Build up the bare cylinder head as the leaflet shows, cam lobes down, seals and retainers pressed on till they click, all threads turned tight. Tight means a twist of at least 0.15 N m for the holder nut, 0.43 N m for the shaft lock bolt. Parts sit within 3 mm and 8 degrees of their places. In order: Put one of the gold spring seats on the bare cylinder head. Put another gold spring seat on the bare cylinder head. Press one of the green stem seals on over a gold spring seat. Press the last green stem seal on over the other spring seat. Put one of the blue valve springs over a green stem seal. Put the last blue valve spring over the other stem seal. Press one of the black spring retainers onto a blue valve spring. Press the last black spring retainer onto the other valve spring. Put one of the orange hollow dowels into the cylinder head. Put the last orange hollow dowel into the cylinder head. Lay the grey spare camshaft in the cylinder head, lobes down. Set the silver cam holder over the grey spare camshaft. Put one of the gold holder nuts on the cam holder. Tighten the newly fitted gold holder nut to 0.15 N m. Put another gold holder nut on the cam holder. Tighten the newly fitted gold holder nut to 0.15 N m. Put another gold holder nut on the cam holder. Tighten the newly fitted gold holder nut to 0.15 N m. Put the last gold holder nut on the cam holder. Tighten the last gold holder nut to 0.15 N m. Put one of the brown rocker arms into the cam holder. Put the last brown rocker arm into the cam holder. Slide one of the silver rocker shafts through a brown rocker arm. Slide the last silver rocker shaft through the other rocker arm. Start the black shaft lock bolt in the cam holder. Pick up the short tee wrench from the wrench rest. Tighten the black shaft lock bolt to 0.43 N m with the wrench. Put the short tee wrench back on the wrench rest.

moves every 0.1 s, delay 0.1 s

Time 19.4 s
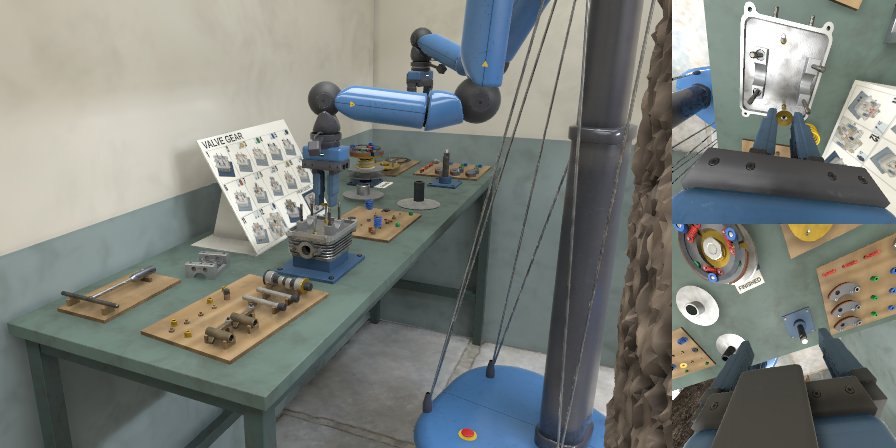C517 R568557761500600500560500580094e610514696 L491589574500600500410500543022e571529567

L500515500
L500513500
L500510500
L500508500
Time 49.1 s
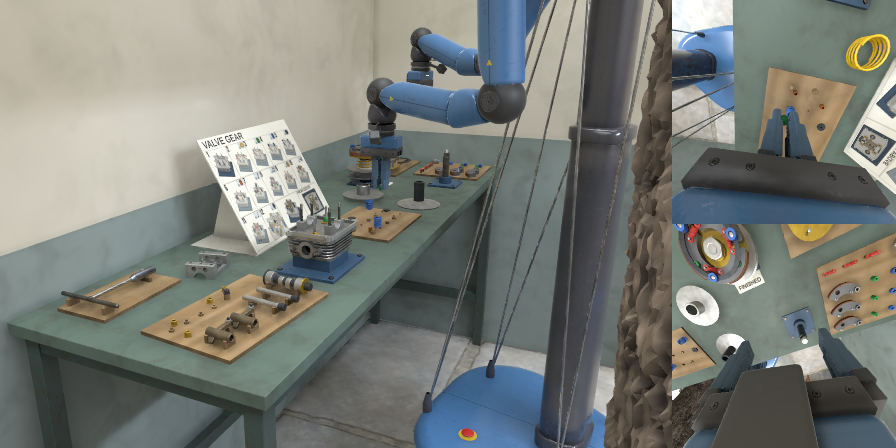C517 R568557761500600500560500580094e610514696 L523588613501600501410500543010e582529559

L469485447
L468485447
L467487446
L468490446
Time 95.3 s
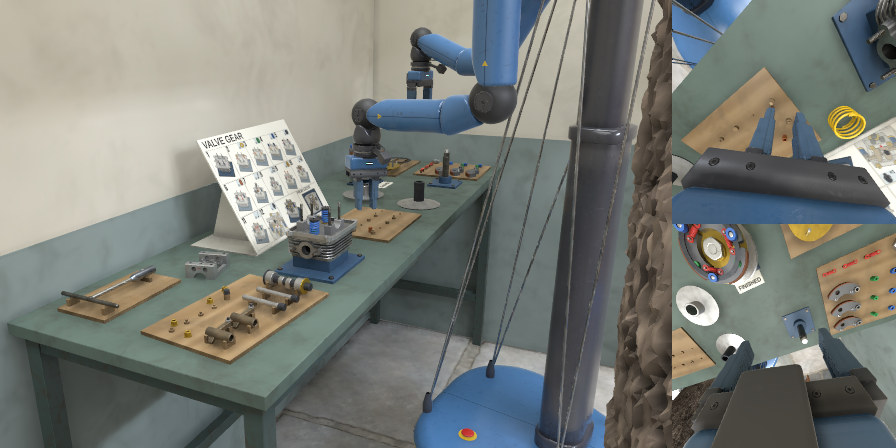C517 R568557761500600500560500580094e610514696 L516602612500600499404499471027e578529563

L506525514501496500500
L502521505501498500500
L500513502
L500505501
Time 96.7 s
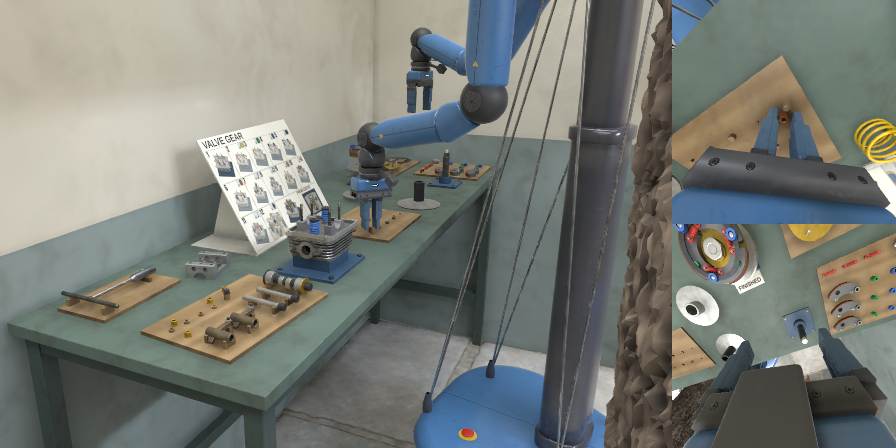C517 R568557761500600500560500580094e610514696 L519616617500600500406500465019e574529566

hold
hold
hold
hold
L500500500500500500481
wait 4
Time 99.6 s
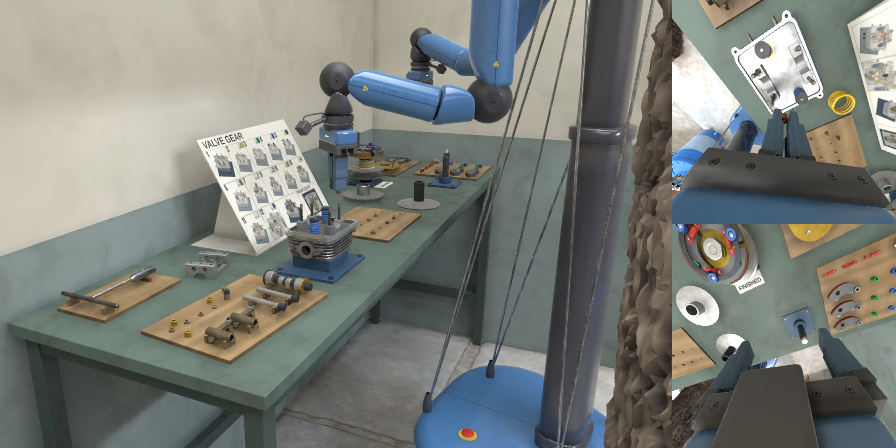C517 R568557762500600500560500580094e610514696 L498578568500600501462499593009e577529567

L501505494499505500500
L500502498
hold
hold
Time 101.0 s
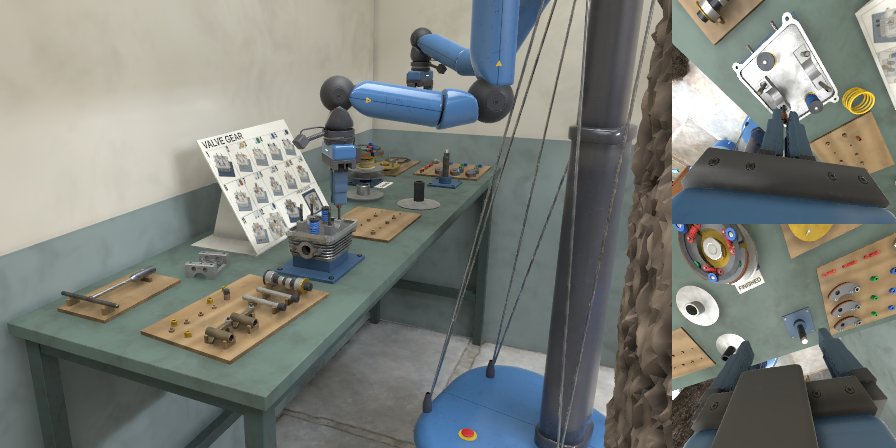C517 R568557761500600500560500580094e610514696 L499586564500600500472500596009e578529568

L500511500500500500500
L500507500
L500506500
L500508500
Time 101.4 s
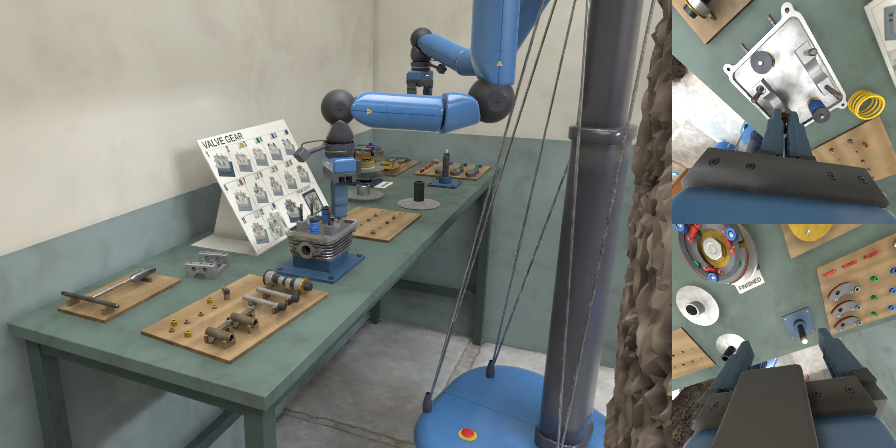C517 R568557761500600500560500580094e610514696 L499592564500600500473500596009e578529568

L500511499
L500513499
L500515500
L501514500
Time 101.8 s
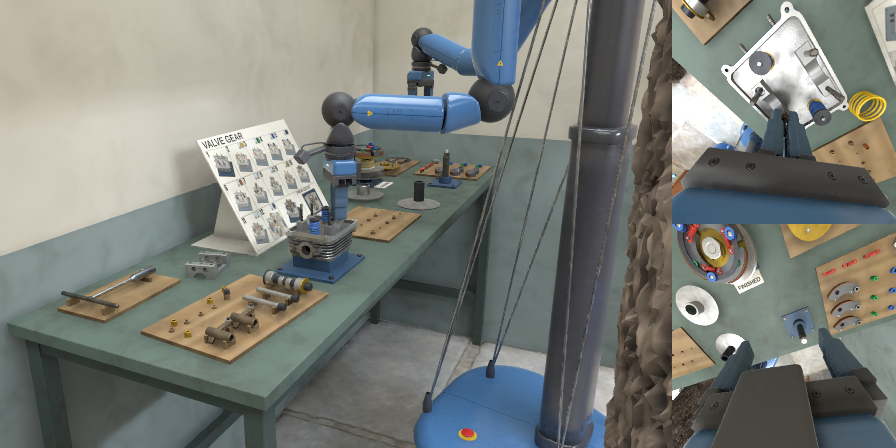C517 R568557762500600500560500580094e610514696 L498593564499600500473500596010e578529568

L501512500
L501508500
L501504500
L501501500
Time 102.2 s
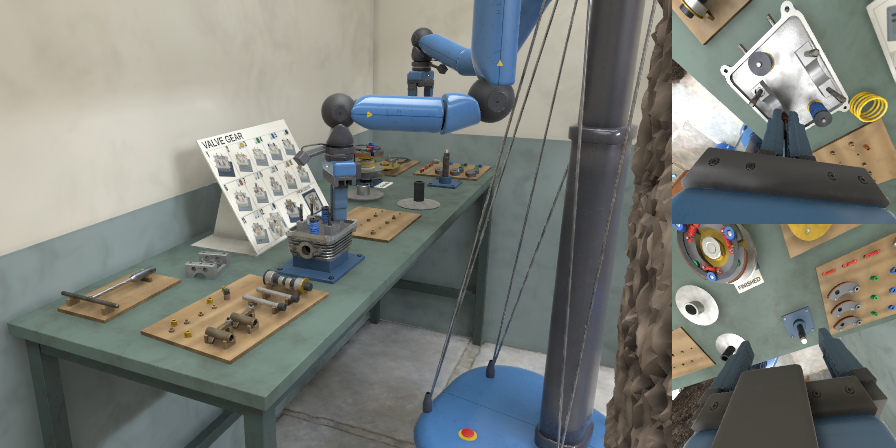C517 R568558762500600500560500580094e610514696 L498593564499600500473500596009e578529567

L501499500
hold
hold
hold
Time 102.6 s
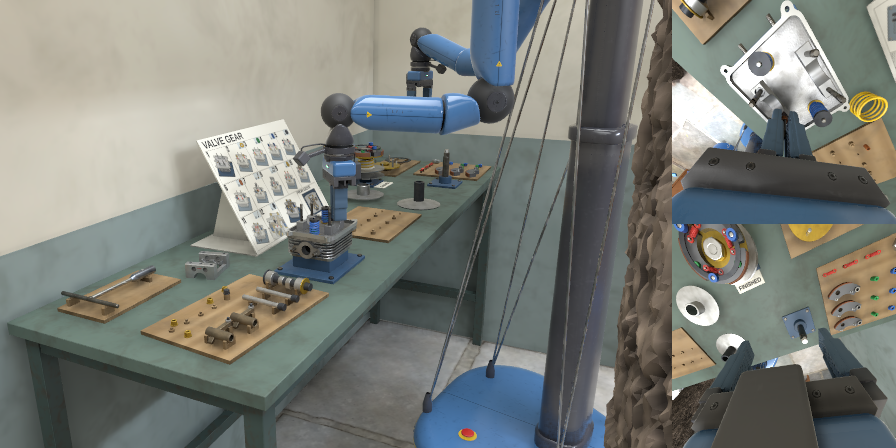C517 R568557761500600500560500580094e610514696 L498593564500600500473500596009e578529568

hold
L501499500500500500510
hold
hold
L500499500
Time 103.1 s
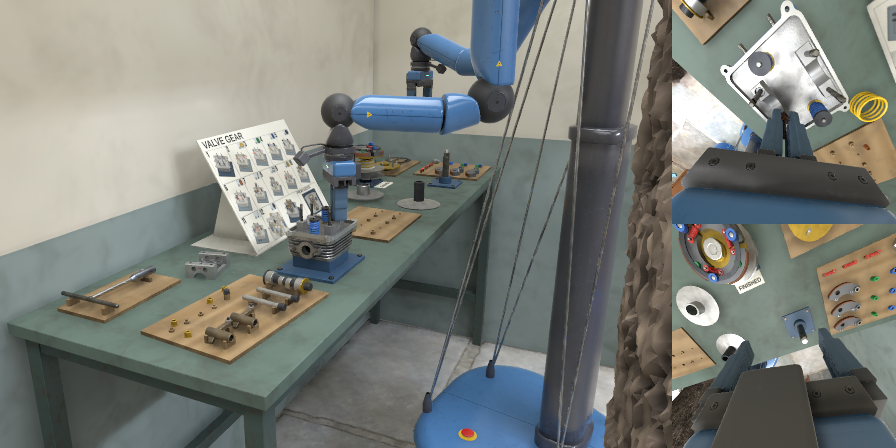C517 R568557761500600500560500580094e610514696 L498593564500600500473500596018e578529568

L500492500
L500479500
L500472501500499500500
L500473503500497500500
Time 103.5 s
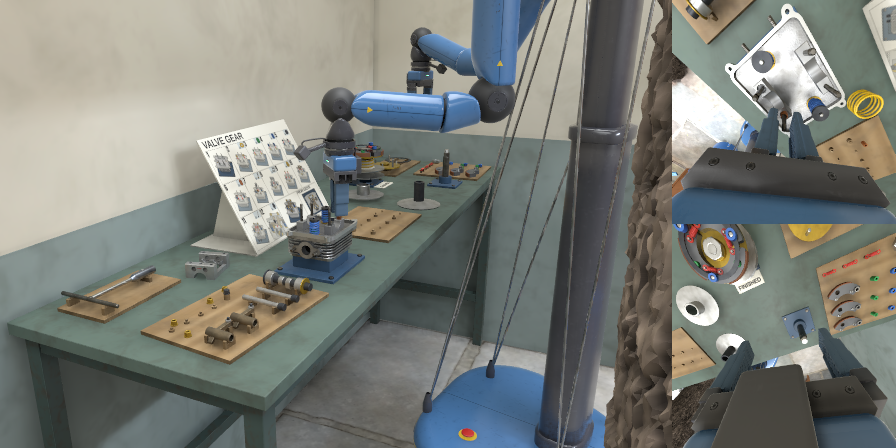C517 R568557761500600500560500580094e610514696 L499589564500600500473500596019e579529568

L501480510500490500500
L502490520500481500500
L503498530500472499500
L503501538501464500500
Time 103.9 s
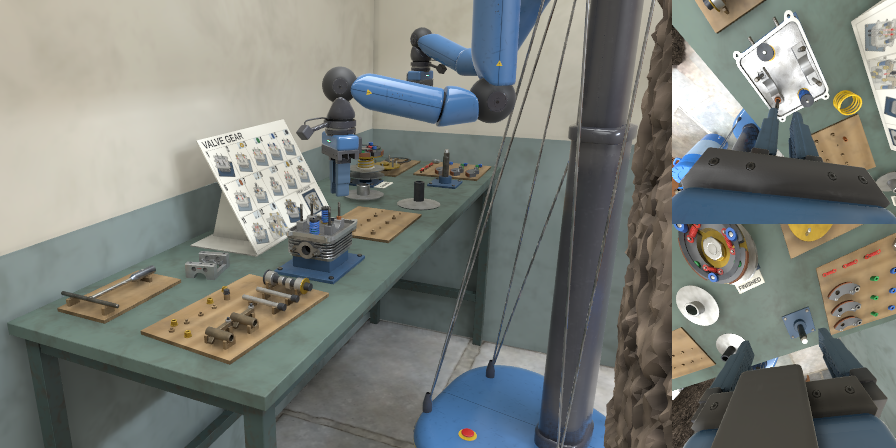C517 R568557761500600500560500580094e610514696 L499580569499600500457500590019e579529567

L503505543501460500500
L504512545500458500500
L505518546500457500500
L505522545501457500500
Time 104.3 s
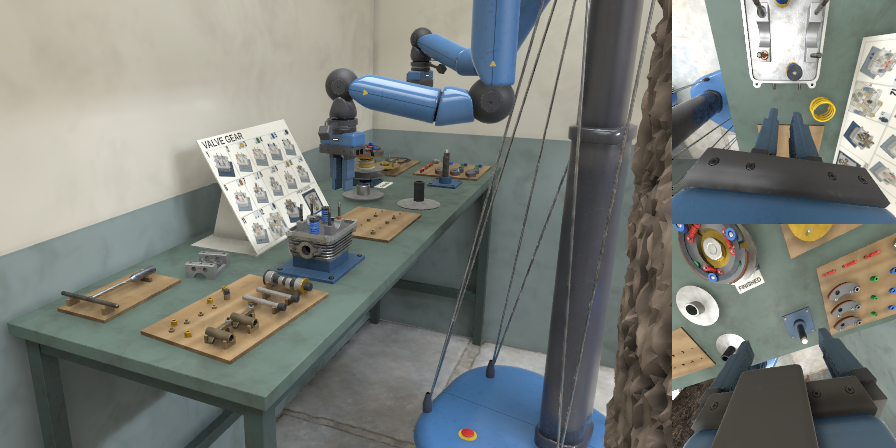C517 R568557761500600500560500580094e610514696 L501583587500600499414500551019e578529566

L504524545501456500500
L504526547501455500500
L504527547501455500500
L504526546501456500500
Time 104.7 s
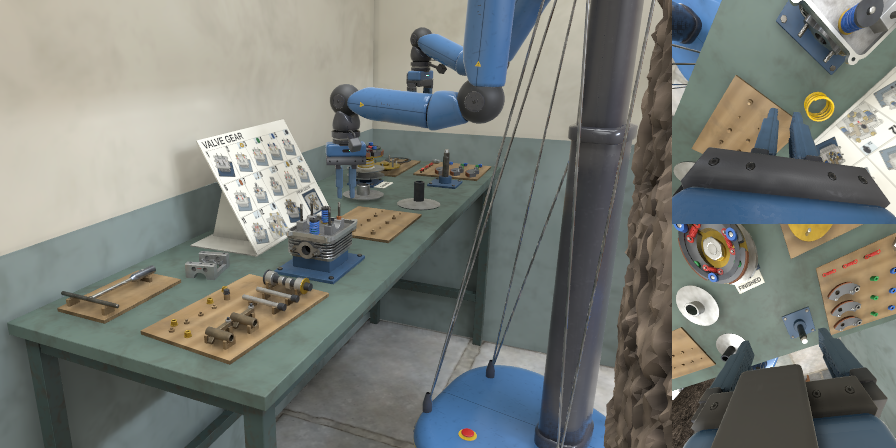C517 R568557761500600500560500580094e610514696 L503593608500600499401500487019e572529568

L504525543501460500500
L503524535501468500500
L502523524501477500500
L501524513501487500500
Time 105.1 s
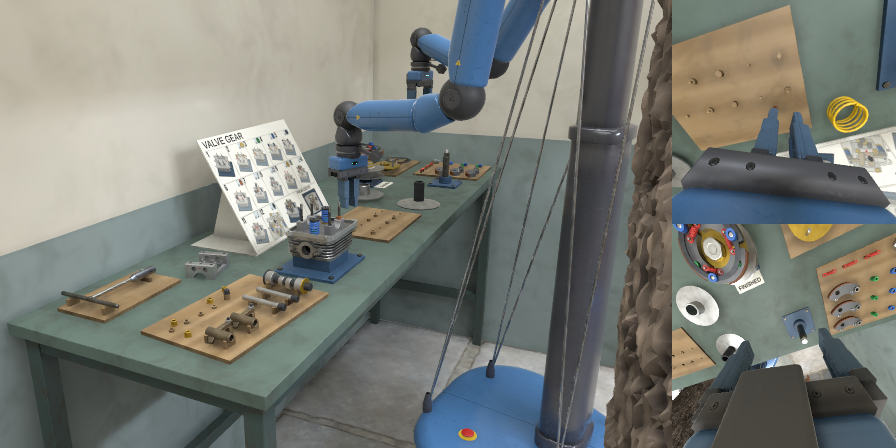C517 R568557762500600500560500580094e610514696 L505605626500600499425500434019e564529575

L500521505501495500500
L500512501
L500504500500499501500
hold
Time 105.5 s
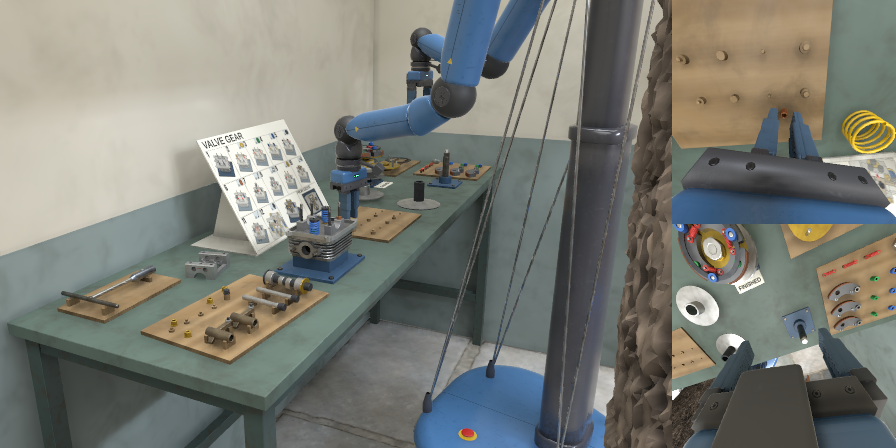C517 R568557762500600500560500580094e610514696 L505613629500600500434500425019e561528578

L500499500500500500500
hold
hold
hold
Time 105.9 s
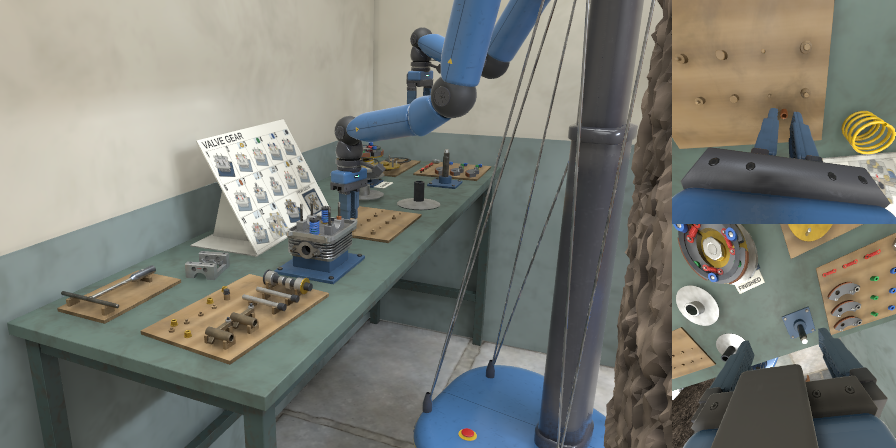C517 R568557762500600500560500580094e610514696 L505613630500600500434500425019e561528578

L500502499500498500500
L500504499500496500500
L500506500500496500500
L500507500
L501505500
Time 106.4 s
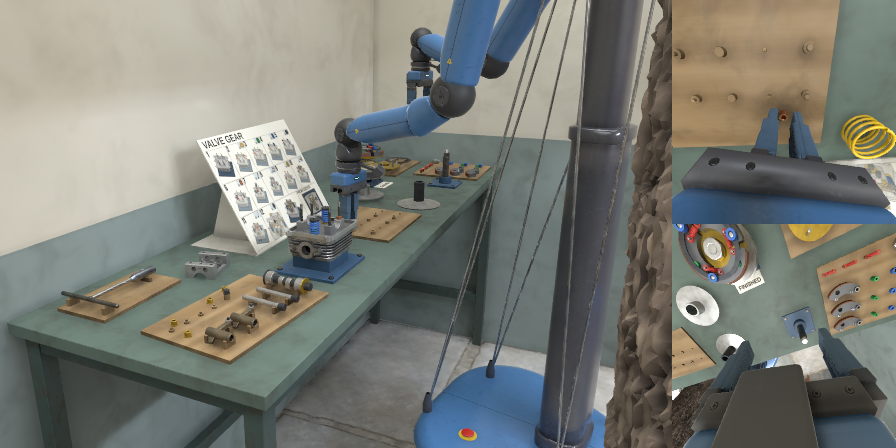C517 R568557761500600500560500580094e610514696 L505615629500600500438500422019e560528579

hold
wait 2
L500499499500500500480
hold
L500500500
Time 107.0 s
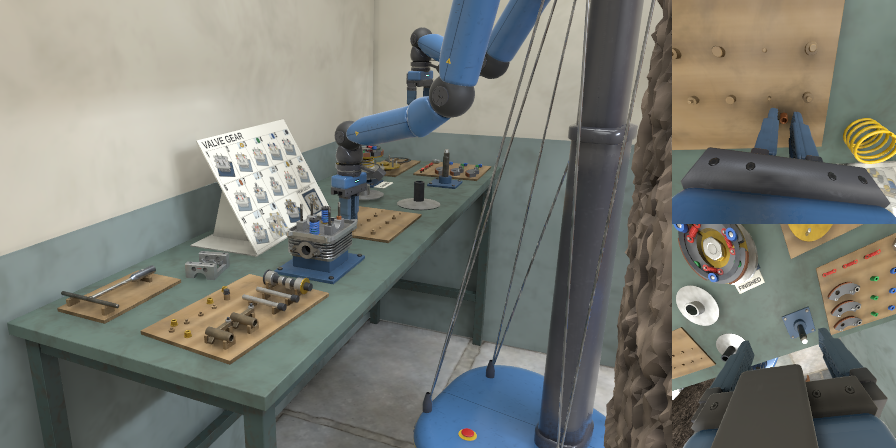C517 R568557761500600500560500580094e610514696 L505616629500600500438500422019e560528579

hold
hold
hold
L500493500
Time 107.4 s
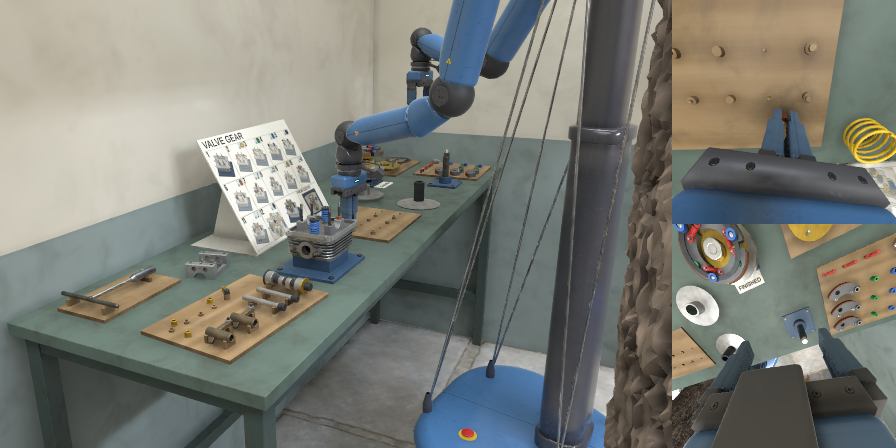C517 R568557761500600500560500580094e610514696 L505616629500600500438500422009e560528579

L500480500
L500471497500499500500
L499467491500497500500
L497468479500493500500
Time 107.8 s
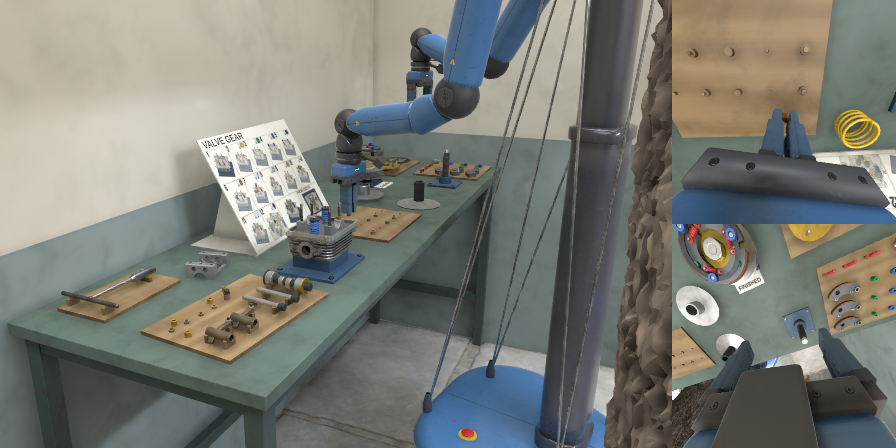C517 R568557762500600500560500580094e610514696 L505607628500600500439500421009e562528577

L495472467500488500500
L494473456500484500500
L493471449499482500500
L492470446499481500500
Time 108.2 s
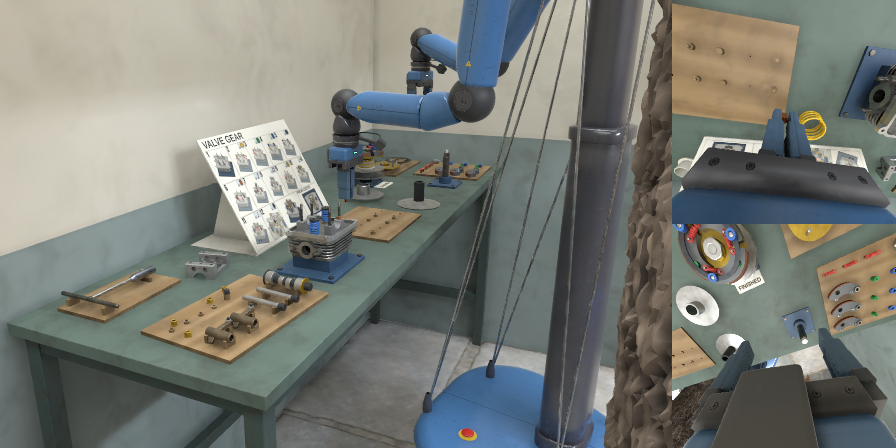C517 R568557762500600500560500580094e610514696 L503594613500600501455500411009e569529570

L492470446499481500500
L492473445499480499500
L492478443499479499500
L492485440499479500500
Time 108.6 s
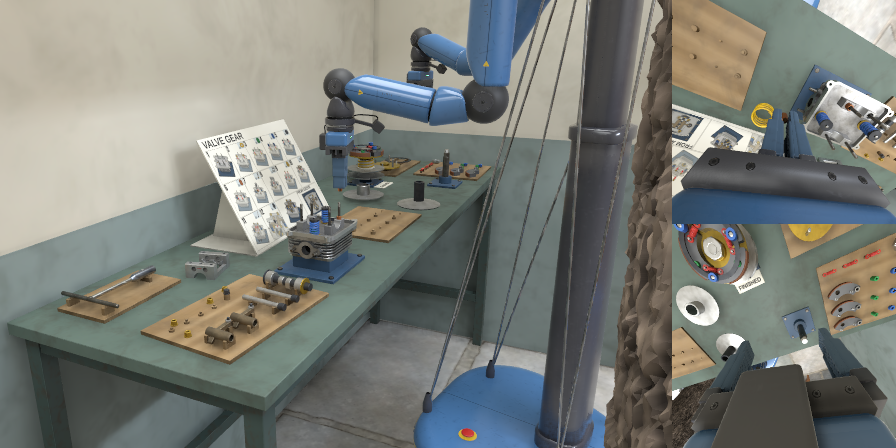C517 R568557761500600500560500580094e610514696 L499581589500600501484501401009e575529567

L491492438499478500500
L491497441499479500500
L492499446499481500500
L494503459499485500500
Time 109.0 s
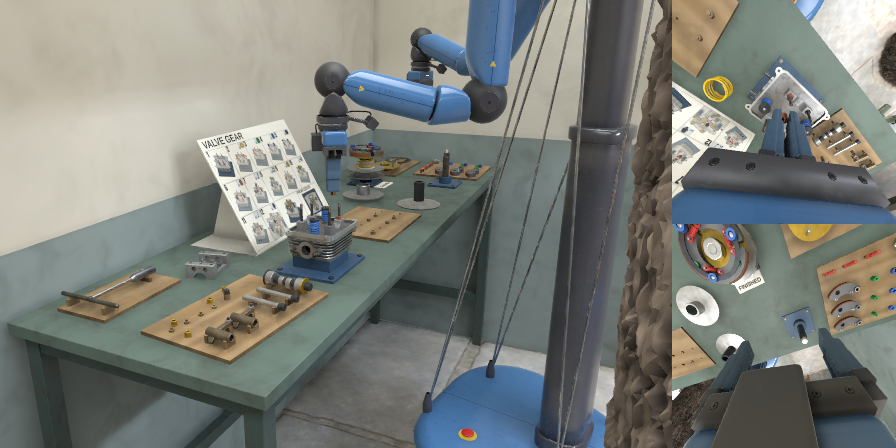C517 R568557761500600500560500580094e610514696 L495578563500600501515501401009e574529567

L496507475499491500500
L498507488499496500500
L499504496
L500501499
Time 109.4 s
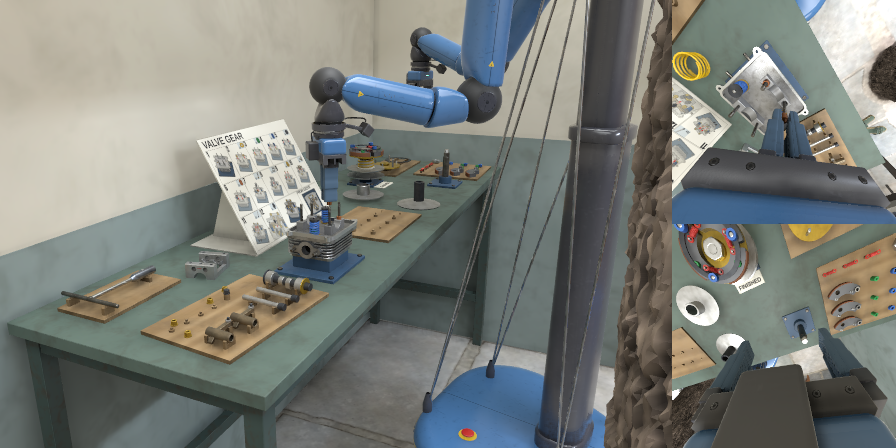C517 R568557761500600500560500580094e610514696 L493580553500600500527500404009e572529567

L500500499
hold
hold
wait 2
L500503500
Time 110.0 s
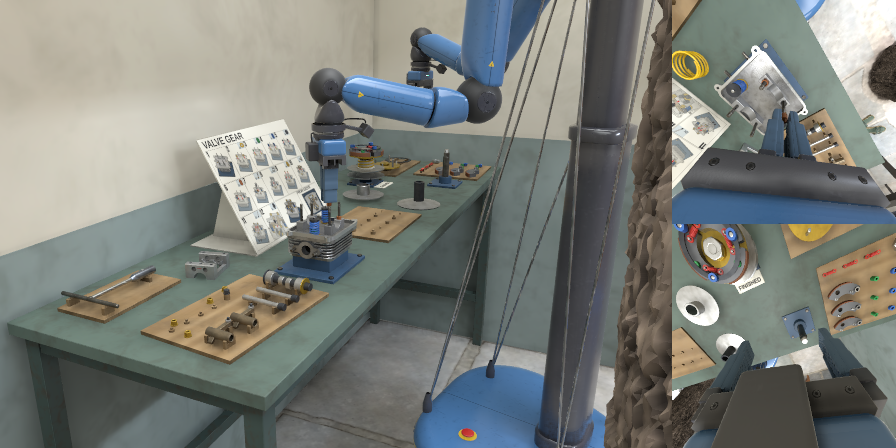C517 R568557761500600500560500580094e610514696 L493580553500600500527500404009e572529567

L500506500500499500500
L501507500
L501509499
L500516499
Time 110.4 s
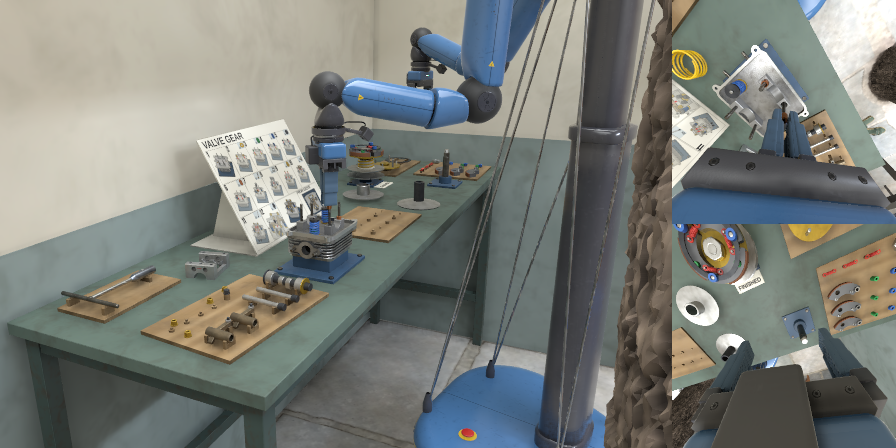C517 R568557762500600500560500580094e610514696 L493582553500600500528500404009e572529567

L500520499
L500518499
L500512499
L500508499
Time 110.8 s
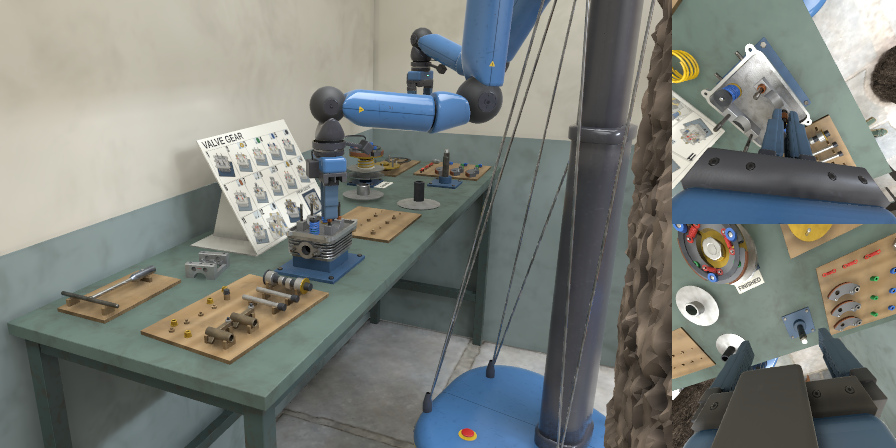C517 R568557762500600500560500580094e610514696 L493590553500600500528500404009e572529567

L500507499
L500509499
L500512499
L500515499
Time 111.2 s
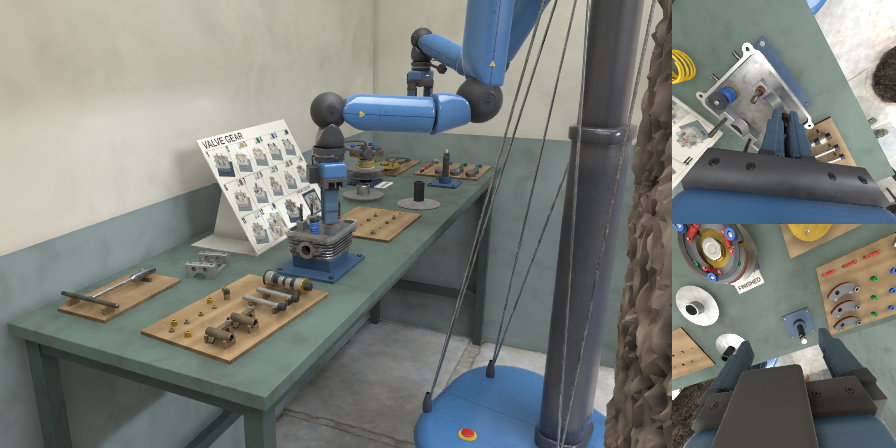C517 R568557762500600500560500580094e610514696 L493592553500600500528500404009e572529567

L500517499
L500515499
L500513499
L500509499
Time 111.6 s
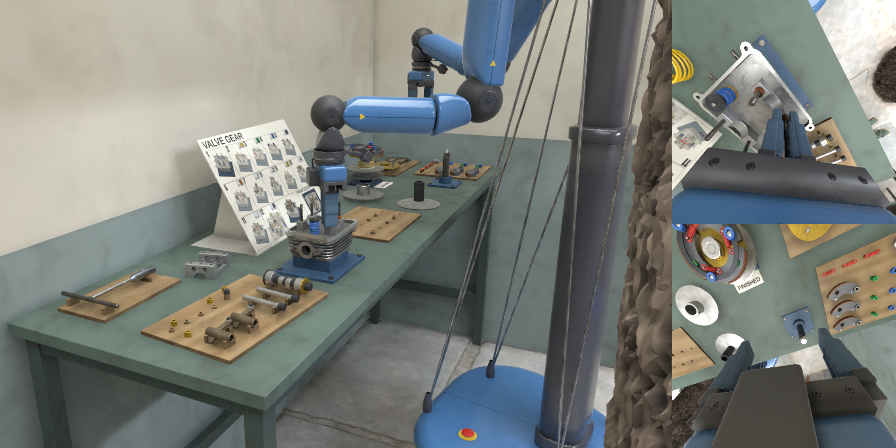C517 R569558762500600500560500580094e610514696 L493593553499600500528500404009e571529567

L500505499
L500502499
L500500499
hold
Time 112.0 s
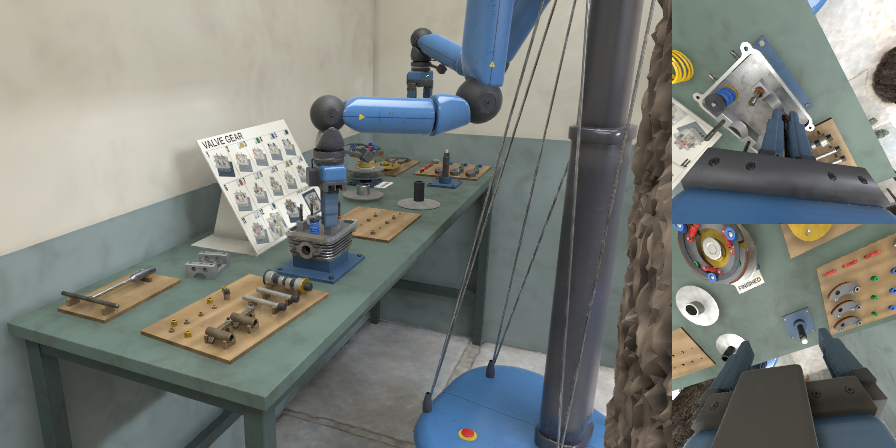C517 R568558762500600500560500580094e610515696 L493593553500600500528500404009e572530567

hold
L500500499500500500510
L500500499500500500506
hold
hold
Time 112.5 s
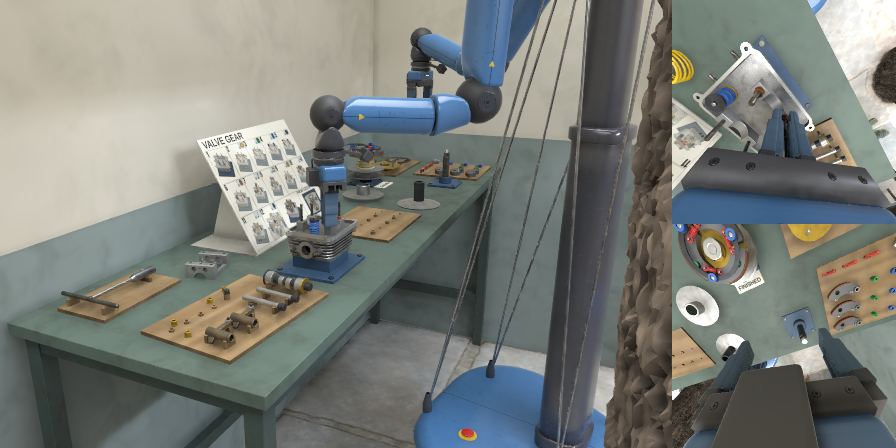C517 R568557762500600500560500580094e610514696 L493593553500600500528500404009e572529567

hold
hold
L500498500
L500492501
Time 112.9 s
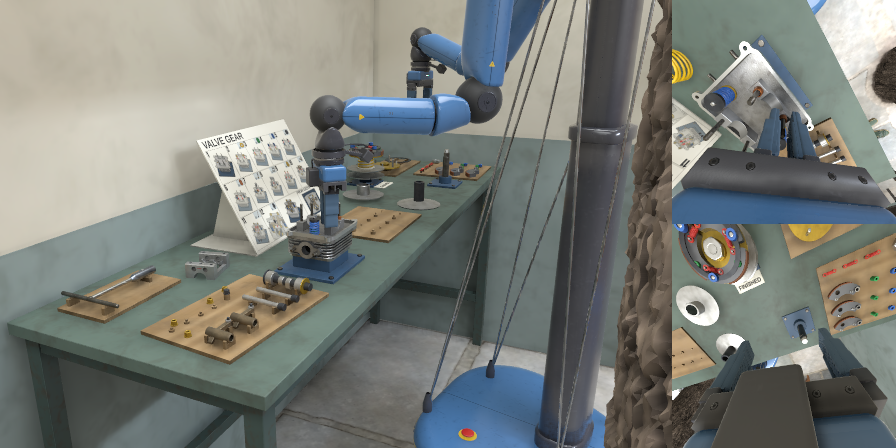C517 R568557761500600500560500580094e610514696 L493593553500600500528500404015e572529567

L500487501
L501491500
hold
hold
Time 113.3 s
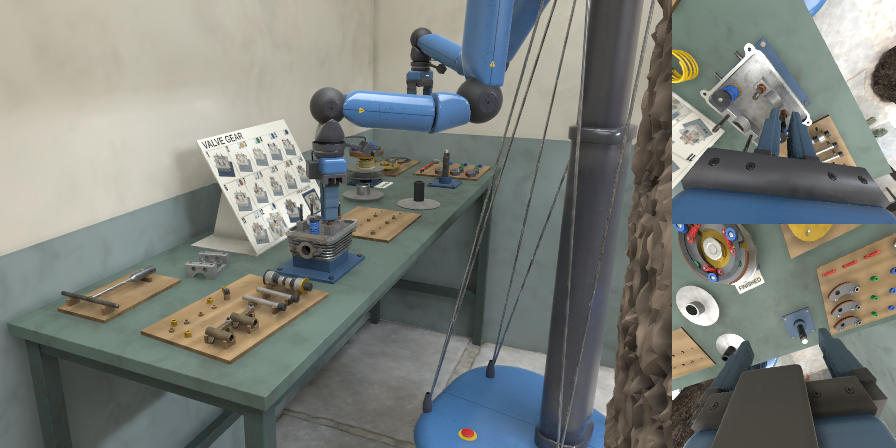C517 R568557762500600500560500580094e610514696 L493590553500600500528500404015e572529567

hold
L500500500500500500493
hold
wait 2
L500502500
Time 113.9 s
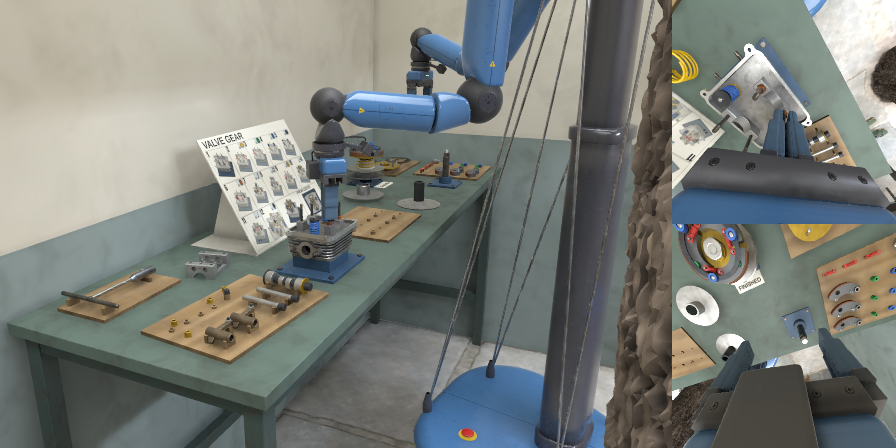C517 R568557761500600500560500580094e610514696 L493590553500600500528500404007e572529567

L500507500
L500510500
L500510500
L500512500
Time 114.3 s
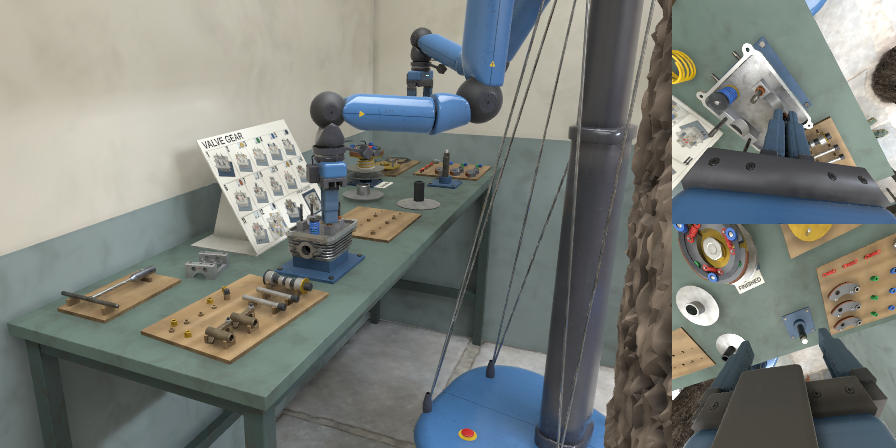C517 R568557761500600500560500580094e610514696 L493592553500600500528500404007e572529567

L500516499
L500518499
hold
L501518500
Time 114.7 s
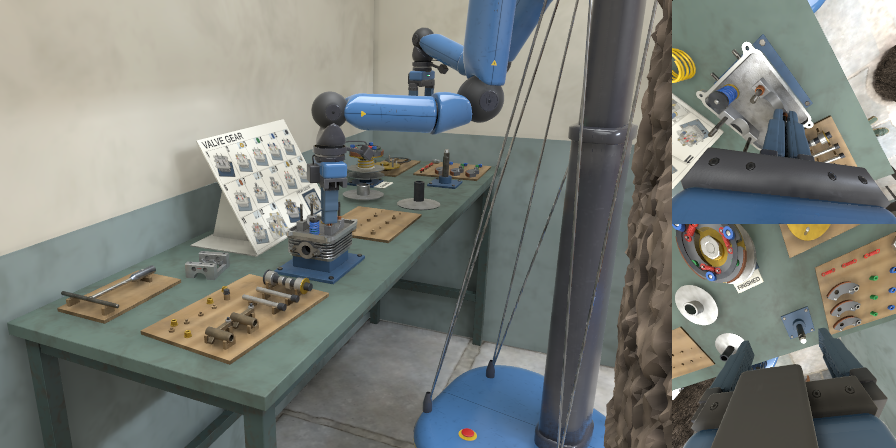C517 R569557762499600500560500580094e610514696 L493592553498600500528500404007e571529567

hold
hold
hold
L501513500
L501508500
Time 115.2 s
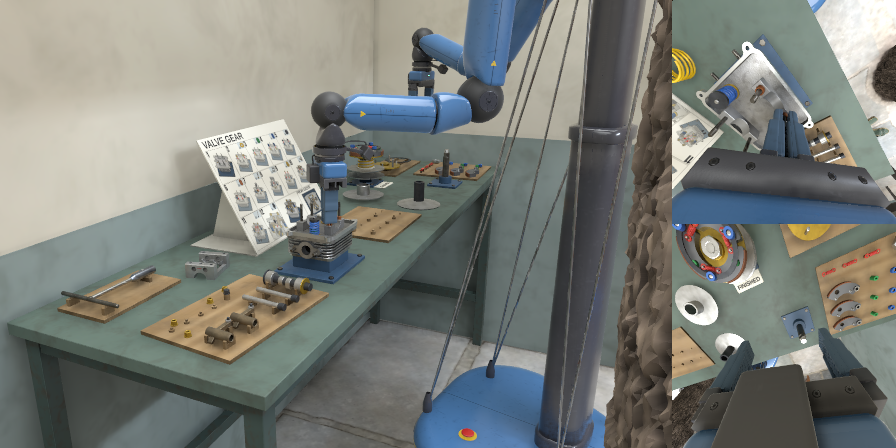C517 R569558762500600500560500580094e610514696 L493592553499600500528500404007e571529567

L501503500
L501499500
hold
L501499500
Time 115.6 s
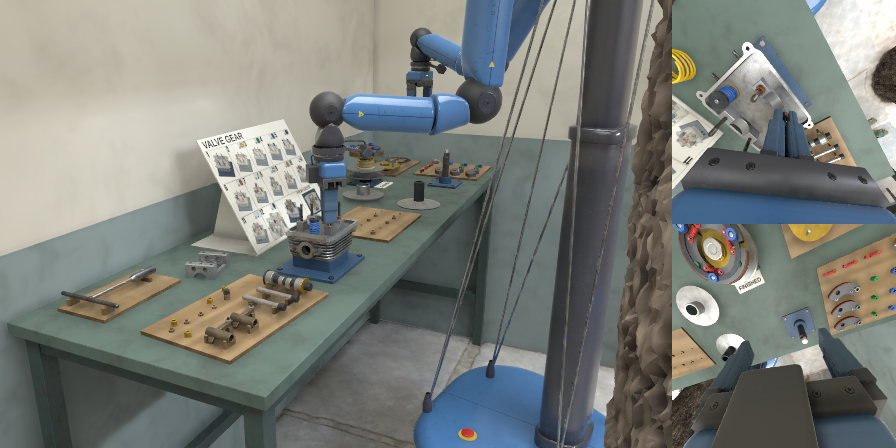C517 R567557761500600500560500580094e610515696 L493592553500600500528500404007e572530567

hold
hold
L500500500500500500523
hold
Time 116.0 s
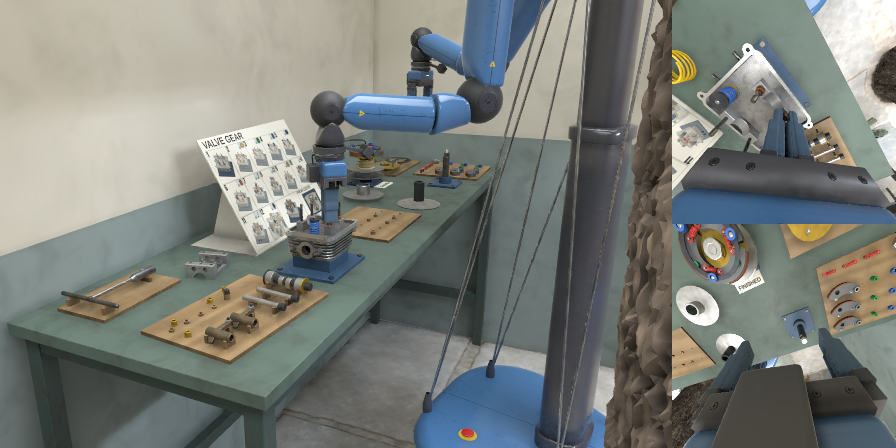C517 R568557762500600500560500580094e610514696 L494591553500600500528500404007e572529567

hold
hold
hold
hold
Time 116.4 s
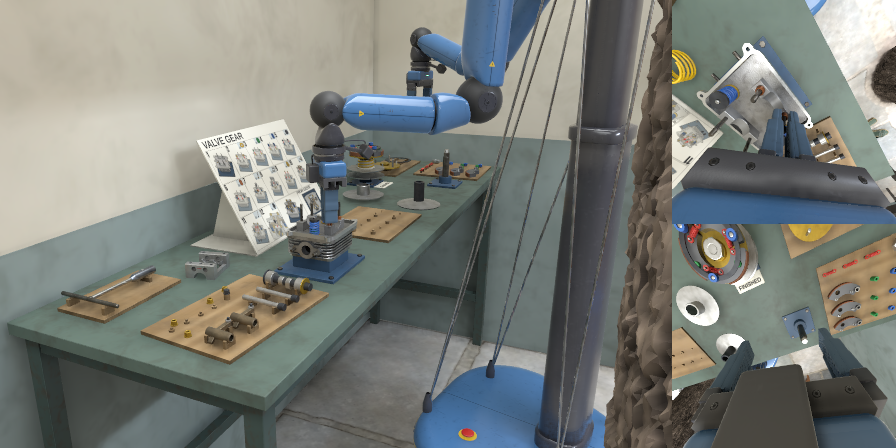C517 R568557761500600500560500580094e610514696 L493591553500600500528500404017e572529567

hold
hold
L500498500
L500488500
L500477499
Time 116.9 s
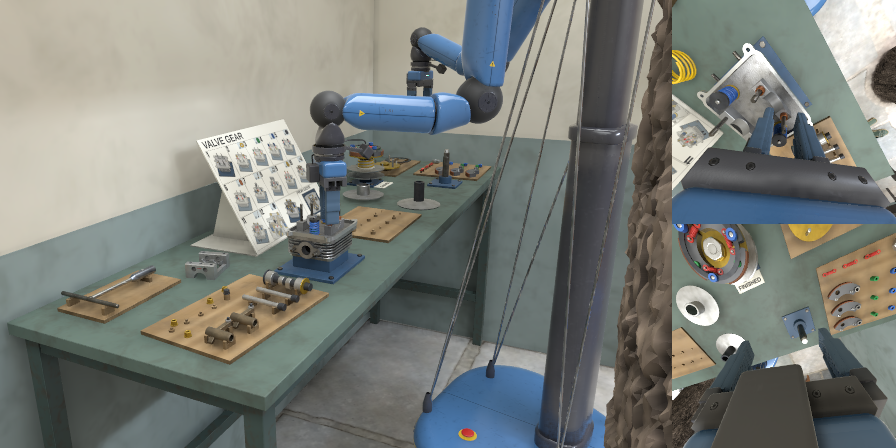C517 R568557761500600500560500580094e610514696 L493591553500600500528500404030e572529567

L498475497500502500500
L496479494500505500500
L490488486500511500500
L483497476500518500500
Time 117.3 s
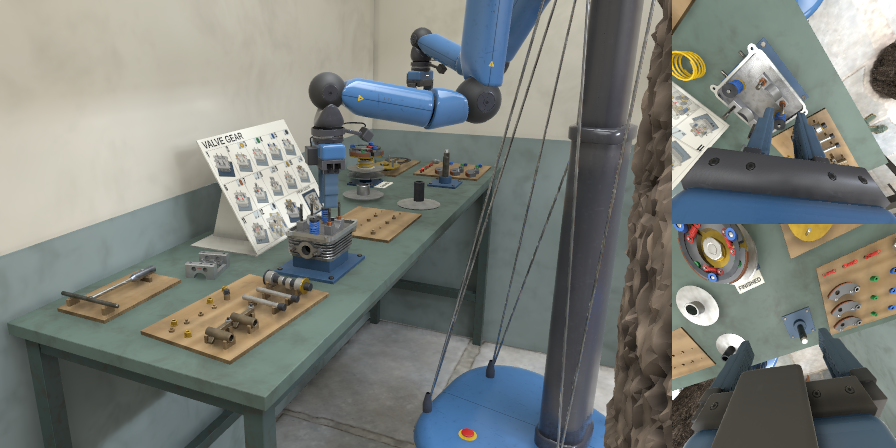C517 R568557762500600500560500580094e610514696 L493581552500600500524500403030e571529567

L477506468500525500500
L473515463500529500500
L474526464500528500500
L477536467499525500500
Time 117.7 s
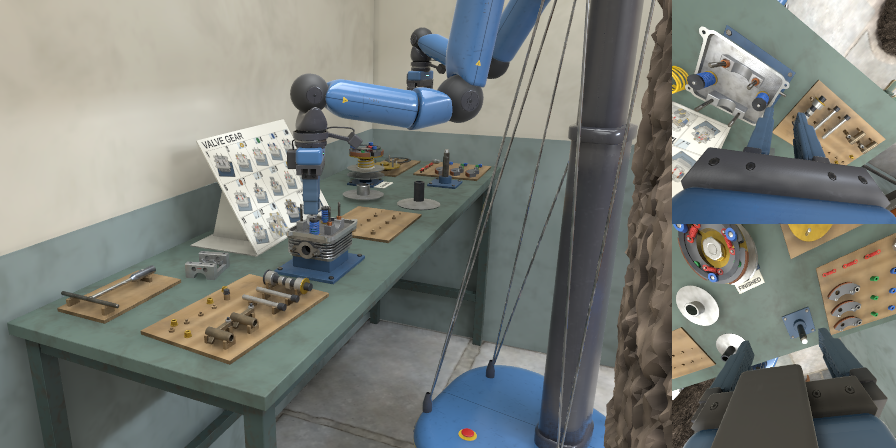C517 R568557762500600500560500580094e610514696 L483584539500600500489500401030e559528563

L480541471499522500500
L483542475500520501500
L488535484500513501500
L494524492499506501500
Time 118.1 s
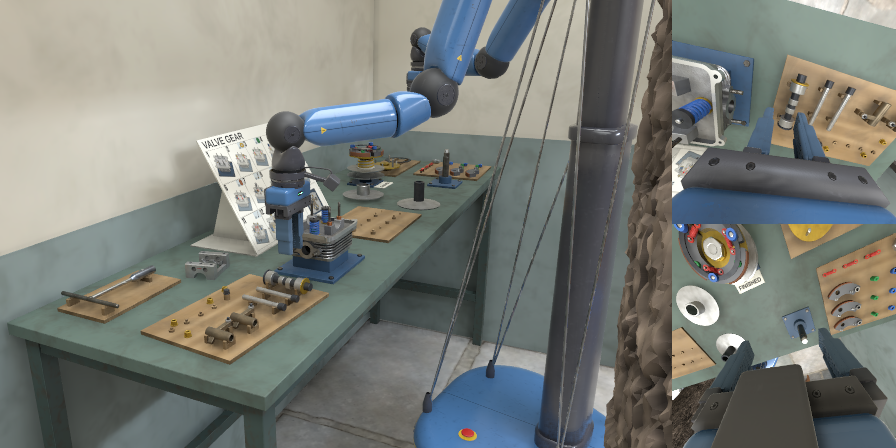C517 R568557761500600500560500580094e610514696 L474601526500600501455501411030e545524556

L498513497499503501500
L500505499
hold
hold
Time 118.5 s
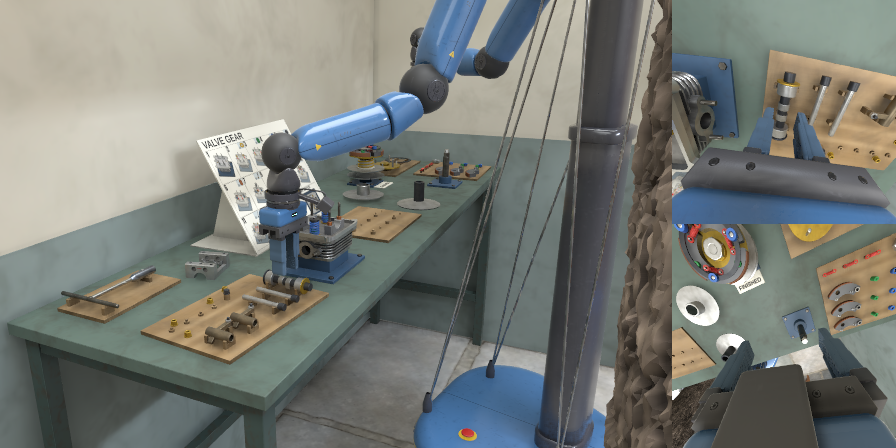C517 R568557761500600500560500580094e610514696 L472608523500600500449500414030e541523553

hold
hold
hold
L500509501
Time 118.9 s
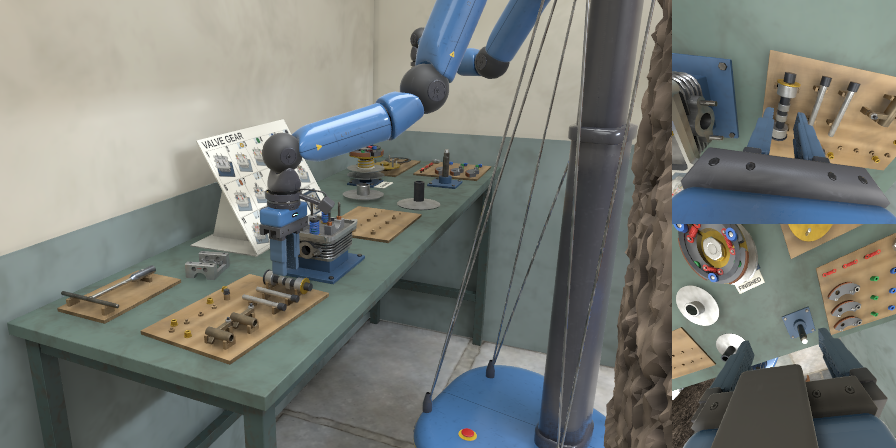C517 R568557761500600500560500580094e610514696 L472608523500600500450500414030e541523554

L500518502
L500517501
L500512500
L500506500
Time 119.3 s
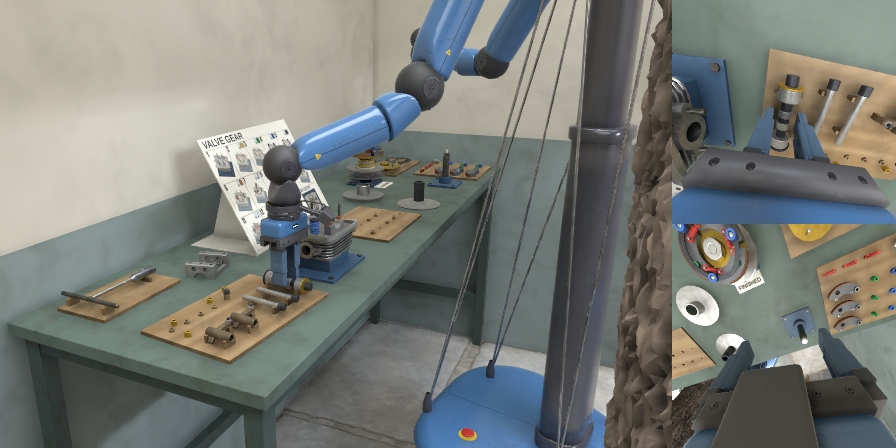C517 R568557761500600500560500580094e610514696 L472614524500600500450500414030e539521553

L500501500
hold
hold
L500500500500500500470
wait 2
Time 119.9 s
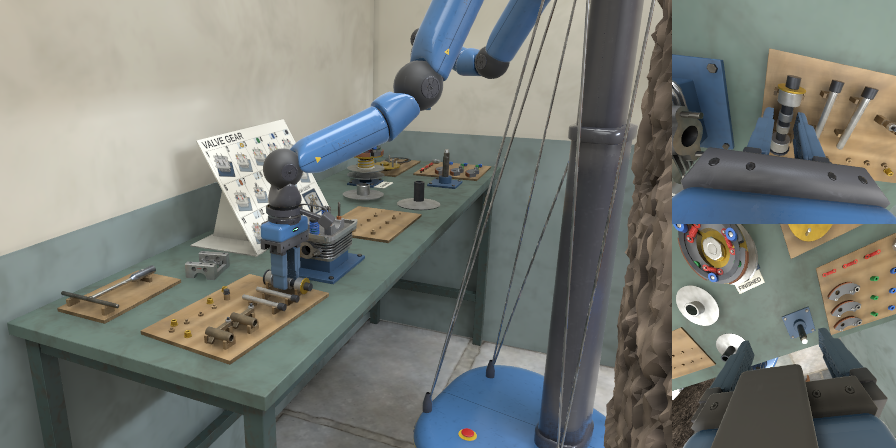C517 R568557761500600500560500580094e610514696 L472615524500600500450500414030e538521552

hold
hold
hold
L500493499
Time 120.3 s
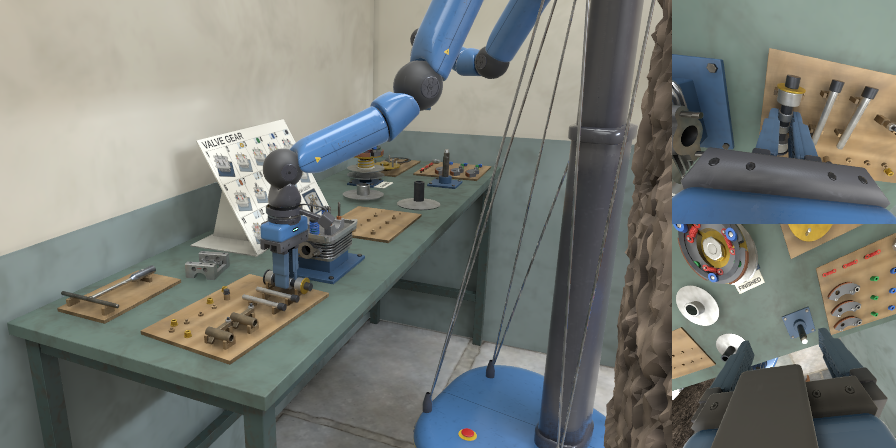C517 R568557762500600500560500580094e610514696 L472615524500600500450500414018e538521552

L500481499
L501466501
L502452504
L504445508
